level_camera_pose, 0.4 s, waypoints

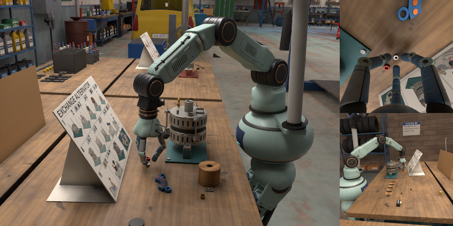R -61 504 993, -1 100 0, -98 -1 -21, 26, tips 0 -21 146, 18 10 146, -19 11 147. Base. Camera 536, 1 32 95, 100 -3 0
R485626498499600500402499479026t500500500i500500500m500500500 B500500500

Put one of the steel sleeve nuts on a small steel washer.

R485630498499600500402499480027
